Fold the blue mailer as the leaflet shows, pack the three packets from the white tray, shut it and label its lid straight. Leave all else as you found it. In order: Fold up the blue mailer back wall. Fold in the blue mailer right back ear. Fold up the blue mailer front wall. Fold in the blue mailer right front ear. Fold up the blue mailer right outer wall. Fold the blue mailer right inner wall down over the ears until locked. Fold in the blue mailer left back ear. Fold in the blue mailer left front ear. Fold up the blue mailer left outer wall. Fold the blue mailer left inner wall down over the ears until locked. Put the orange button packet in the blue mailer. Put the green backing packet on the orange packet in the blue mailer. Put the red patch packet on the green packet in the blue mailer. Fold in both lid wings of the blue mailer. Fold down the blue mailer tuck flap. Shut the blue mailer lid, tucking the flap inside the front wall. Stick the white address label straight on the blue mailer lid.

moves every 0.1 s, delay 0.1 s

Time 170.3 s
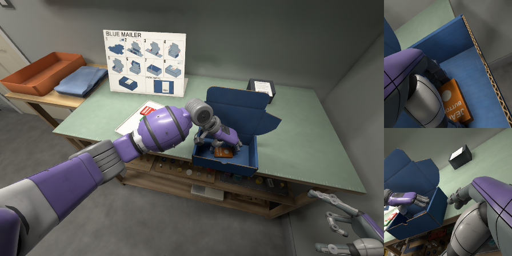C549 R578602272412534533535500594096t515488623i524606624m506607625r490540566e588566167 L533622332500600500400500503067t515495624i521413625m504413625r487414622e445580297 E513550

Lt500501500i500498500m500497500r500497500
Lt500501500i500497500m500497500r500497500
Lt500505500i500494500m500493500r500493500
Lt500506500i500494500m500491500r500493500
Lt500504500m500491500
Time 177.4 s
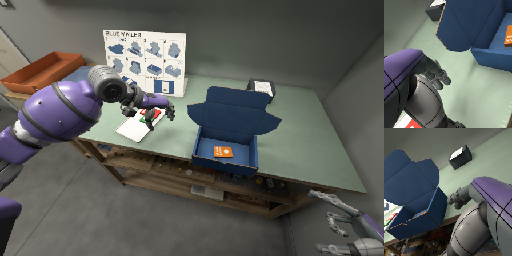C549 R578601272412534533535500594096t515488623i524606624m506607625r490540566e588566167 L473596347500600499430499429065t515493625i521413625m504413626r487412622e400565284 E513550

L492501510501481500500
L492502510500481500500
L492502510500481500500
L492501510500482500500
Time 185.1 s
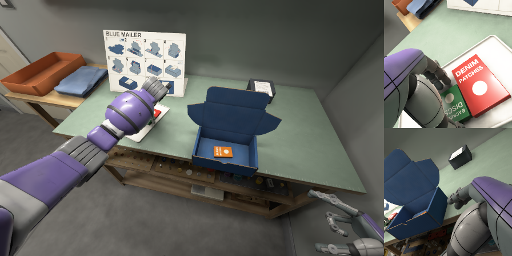C549 R578602272412534533535500594096t515488623i524606624m506607625r490540566e588566167 L448622375500600500590500457065t515493625i521413625m504413625r487412622e435578297 E513550

hold
Lm500499500
hold
hold
Lm500499500
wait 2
Lt500501500
hold
Lm500499501
Lt500496500i500505500m500505501r500505500
hold
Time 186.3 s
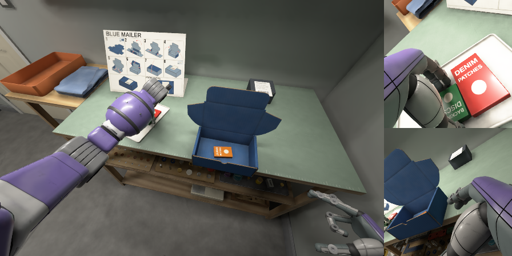C549 R578602272412534533535500594096t515488623i524606624m506607625r490540566e588566167 L448622375500600500590500457065t515493625i521413625m504413625r487413622e435578297 E513550

Li500505500m500505500
Lt500496500i500505500m500505500r500505500
Lt500496500i500505500m500505500r500505500
Lt500496500i500505500m500505500r500505500
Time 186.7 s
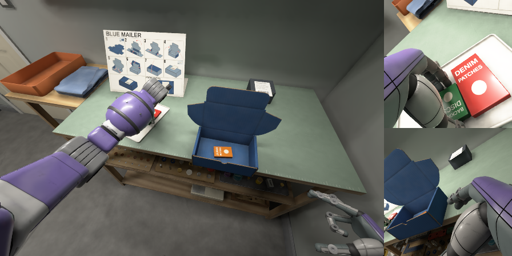C549 R578602272412534533535500594096t515488623i524606624m506607625r490540566e588566167 L448622375500600500590501457055t515489624i521420625m504418625r487419622e435578297 E513550

Lt500496500i500505500m500505500r500505500
Lt500501500i500501500m500505500r500506500
Lm500502500r500506500
Lt500492500i500504500r500502500
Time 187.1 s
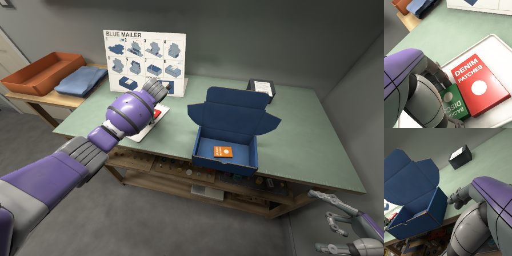C549 R578602272412534533535500594096t515488623i524606624m506607625r490540566e588566167 L448622375500600500590501457053t515490624i521421625m504421625r487426622e435578297 E513550

Lt501482498i500508499m500503499
Lt501475496i500512498m500505499
Lt501478496i500513498m500506498
Lt501478496i500515497m500509498r500502500
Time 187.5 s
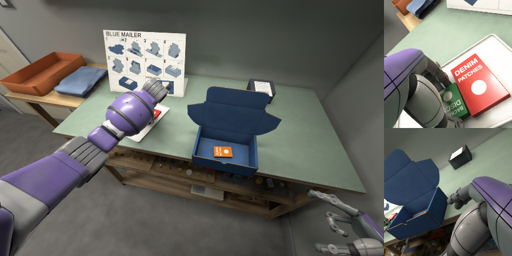C549 R578602272412534533535500594096t515488623i524606624m506607625r490540566e588566167 L448622375500600500590500457049t515486624i521421625m504421625r487426622e435578297 E513550

hold
hold
hold
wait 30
L500485500
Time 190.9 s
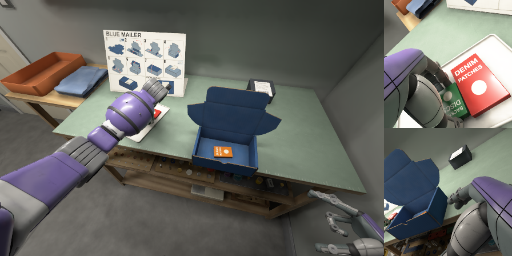C549 R578602272412534533535500594096t515488623i524606624m506607625r490540566e588566167 L448622375500600500590500457049t515486624i521422625m504421625r487428622e435578297 E513550

L501469499500501500500
L503462497500506500500t502478496i499514498
L505470494500512500500
L507480492500516500500
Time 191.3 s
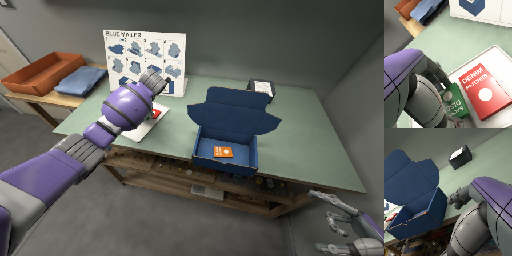C549 R578602272412534533535500594096t515488623i524606624m506607625r490540566e588566167 L449610374500600500587500451049t515486624i521422625m504421625r487428622e431576298 E513550

L508490490499518500500e481499493
L509494490499519500500
L509496490500520499500
L509497490500520499500
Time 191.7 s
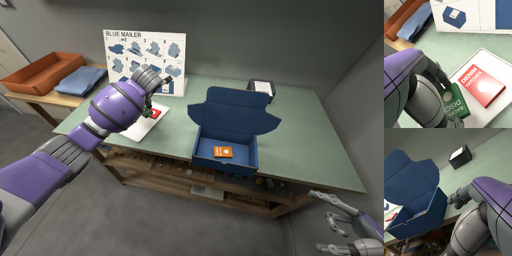C549 R578601272412534533535500594096t515488623i524606624m506607625r490540566e588566167 L453605370500600500571500429049t515486624i521422625m504421625r487428622e423576294 E513550

L508497490500519500500
L508497490500519500500
L509497490499519500500
L509497491500519499500
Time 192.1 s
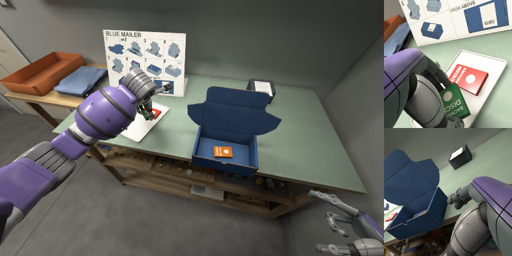C549 R578601272412534533535500594096t515488623i524606624m506607625r490540566e588566167 L456604366500600500548501412049t515486624i521422625m504421625r487428622e417575290 E513550

L509497490500520499500
L508497490500520500500e483492493
L508497490500520500500
L508497490499519500500
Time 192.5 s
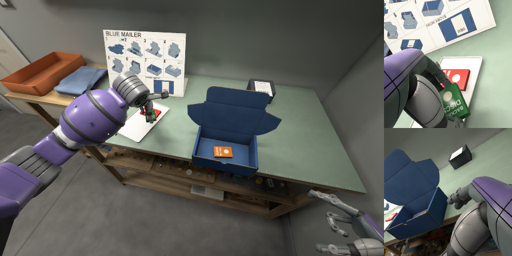C549 R578601272412534533535500594096t515488623i524606624m506607625r490540566e588566167 L460603361499600501520501402049t515486624i521422625m504421625r487428622e410573287 E513550

L509497490499519499500
L509497490500519499500
L509497490500520500500
L509496490500520500500
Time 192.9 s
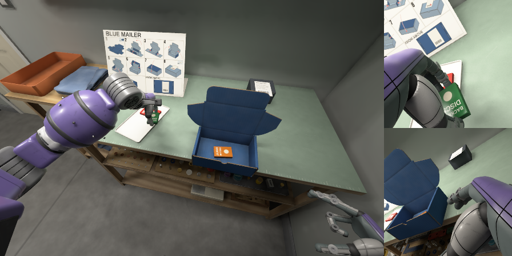C549 R578601272412534533535500594096t515488623i524606624m506607625r490540566e588566167 L464602357500600500491500400049t515486624i521422625m504421625r487428622e405570284 E513550

L508497491500519499500
L508497490500519499500
L508497490500519500500
L509497490499519500500
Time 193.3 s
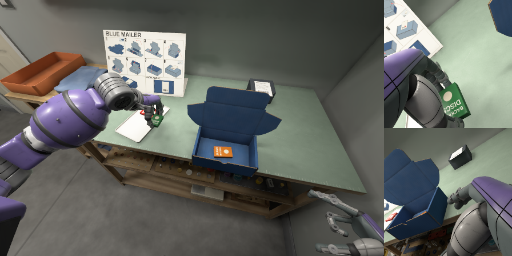C549 R578601272412534533535500594096t515488623i524606624m506607625r490540566e588566167 L468600353500600500463500407049t515486624i521422625m504421625r487428622e401567283 E513550

L509497490499519500500
L509497490500519499500
L509497490500519499500
L508497490500520500500
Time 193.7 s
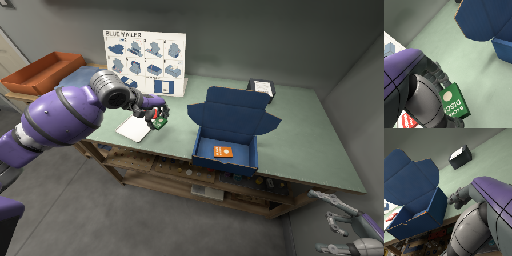C549 R578601272412534533535500594096t515488623i524606624m506607625r490540566e588566167 L472599348500600500438500422049t515486624i521422625m504421625r487428622e400564283 E513550

L508497490499519500500
L510497490499519500500
L511496490500519500500
L512497490500520500500
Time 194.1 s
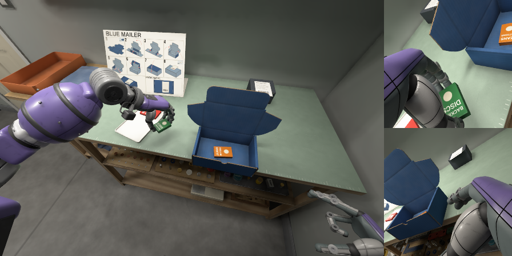C549 R578601272412534533535500594096t515488623i524606624m506607625r490540566e588566167 L476597344500600500418500443049t515486624i521422625m504421625r487428622e400563285 E513550

L514497489500520500500t500478496m501509499
L518498489499519500500
L523498489499519499500
L533499488500518499500
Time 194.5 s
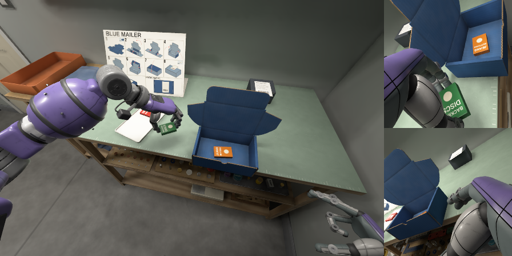C549 R578601272412535533535500594096t515488623i524606624m506607625r490540566e588566167 L483596339500600500405500469049t515486624i521422625m504421626r487428622e405564289 E513550

L542499488500515500500
L550501489500511500500
L553502492500507500500
L555503492500505500500
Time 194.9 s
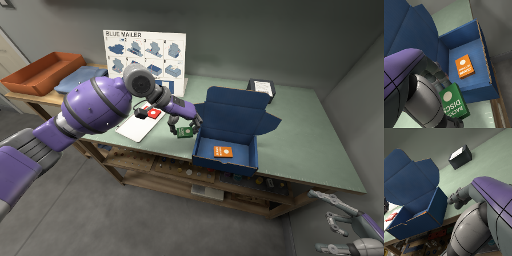C549 R578601272412535533535500594096t515488623i524606624m506607625r490540566e588566167 L502597335500600500401500489049t514486624i521422625m504421626r487428622e420569297 E513550

L555503492500504500500
L554505492500504500500
L548509493500504499500
L534522496500504499500
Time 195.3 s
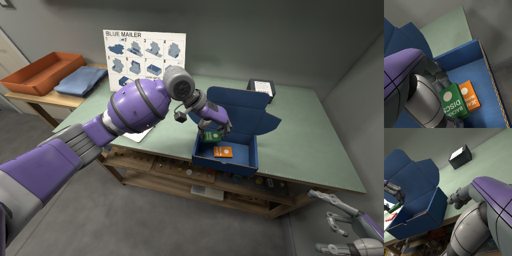C549 R578601272412535533535500594096t515488623i524606624m506607625r490540566e588566167 L525598332499600500400499496049t514486624i521422625m504421626r487428622e440572303 E513550

L518534499501504500500t502478496m500509498
L507539501501504499500
L502536502500503499500
L499528501
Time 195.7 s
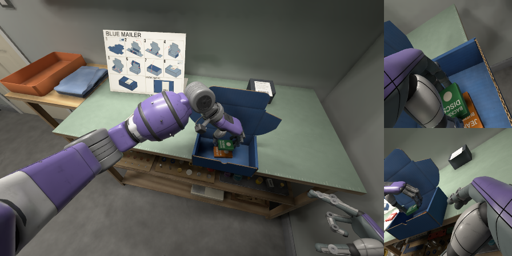C549 R578601272412535533535500594096t515488623i524606624m506607625r490540566e588566167 L533612331500600500400500502049t515486624i521422625m504421626r487428622e444577300 E513550

L499518500
hold
L500502500
hold
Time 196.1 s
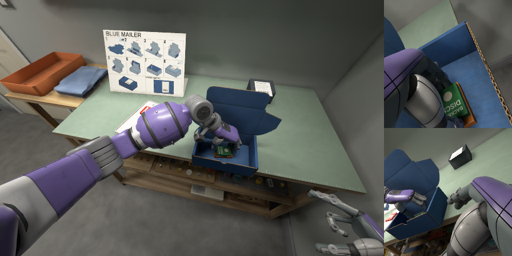C549 R578601272412535533535500594096t515488623i524606624m506607625r490540566e588566167 L532619331500600500400500502049t515486624i521422625m504422625r487428622e444578299 E513550

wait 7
Lt501483498i500511499m500507499
Lt500494500i500504500m500502500
Lt500501500i500499500m500499500r500499500
L500501500t500501500r500498500
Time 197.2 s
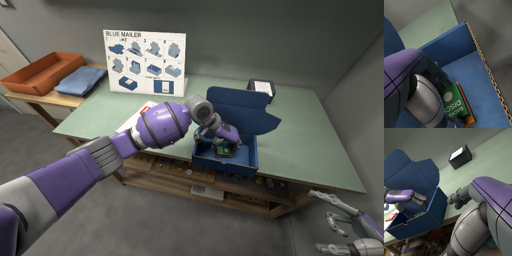C549 R578601272412534533535500594096t515488623i524606624m506607625r490540566e588566167 L532619332500600500400500502051t515488625i521422626m504421626r487428622e444578299 E513550

Lt500501500i500498500m500498500r500497500
Lt500501500i500498500m500497500r500497500
Lt500504500i500494500m500493500r500493500
Lt500507500i500493500m500490500r500487500
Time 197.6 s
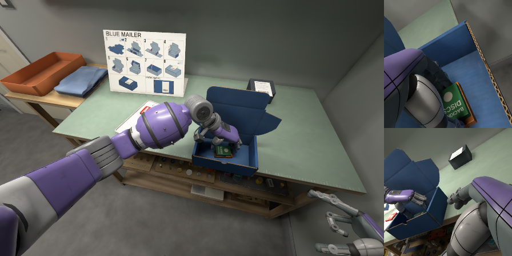C549 R578601272412534533535500594096t515488623i524606624m506607625r490540566e588566167 L532619332500600500400500502056t515490625i521418625m504419625r487424622e444579299 E513550

Lt500505500m500490500r500488500
Lt500502500m500496500
Lm500501500
hold
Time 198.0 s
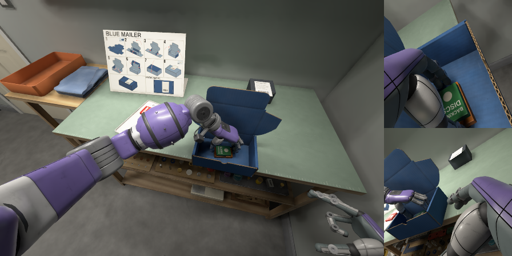C549 R578601272412534533535500594096t515488623i524606624m506607625r490540566e588566167 L532619331500600500400500502067t515494625i521413625m504412625r487412622e444579299 E513550

hold
Lm500501500
hold
L501499501
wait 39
L499483499500499500500t500501500i500498500m500498500r500498500
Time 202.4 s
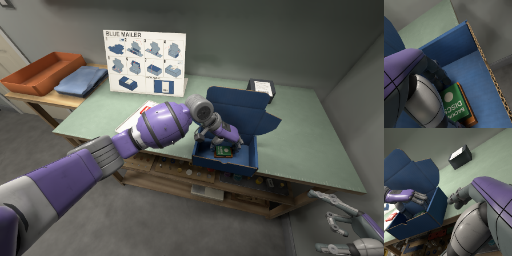C549 R578601272412534533535500594096t515488623i524606624m506607625r490540566e588566167 L533619332500600500400500502066t515494625i521413625m504412625r487412622e445578299 E513550

L499466498500498500500
L499458499501497500500e495485512
L496462499500497500500
L482469501500497500500
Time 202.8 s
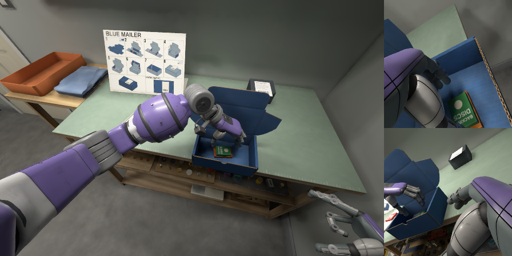C549 R578601272412534533535500594096t515488623i524606624m506607625r490540566e588566167 L532605331500600501400500499069t515495625i521411625m504411625r487410622e442573303 E513550

L466478504500496500500
L454488506499496500500
L448494507499496500500
L448497508500496501500
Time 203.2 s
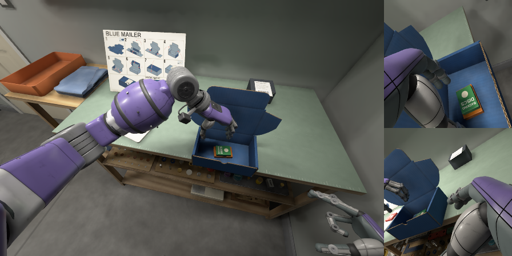C549 R578601272412534533535500594096t515488623i524606624m506607625r490540566e588566167 L517597333500600500400500493069t515495625i521411625m504411625r487410622e427570300 E513550

L448498508500496501500
L449498510499495500500
L449499512499493500500
L452500518500490501500
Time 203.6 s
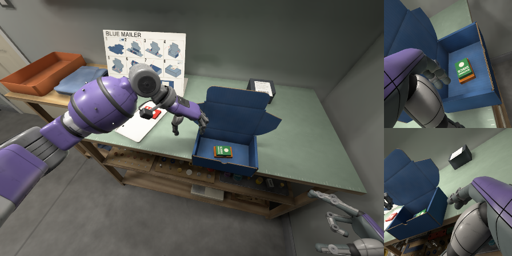C549 R578601272412534533535500594096t515488623i524606624m506607625r490540566e588566167 L494596337501600500401501486069t515495625i521411625m504411625r487410622e410566293 E513550

L455500525500486501500
L465501529500484500500
L471502532500482500500
L476503533500481501500
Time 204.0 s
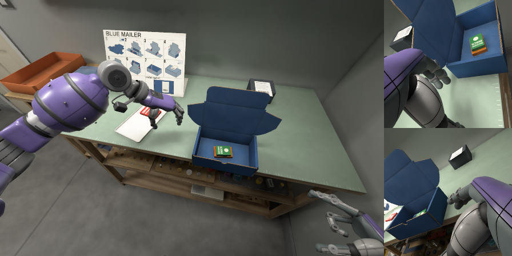C549 R578601272412534533535500594096t515488623i524606624m506607625r490540566e588566167 L476596347500600500406500465069t515495625i521411625m504411625r487410622e403562289 E513550

L480503534500481501500
L481503534500481500500
L481503533501481500500
L481503533501481500500
